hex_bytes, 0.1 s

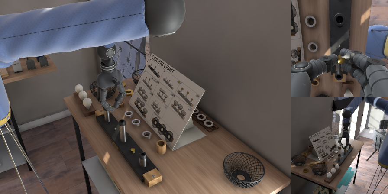R -156 712 1009, 1 100 0, -88 1 -47, 4, tips 0 -14 176, 15 10 178, -15 15 178. Base. Camera 877, -1 55 83, 100 2 0

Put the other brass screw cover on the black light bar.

7F58118D77F98087DBFFF800800800800800800800800800800800800
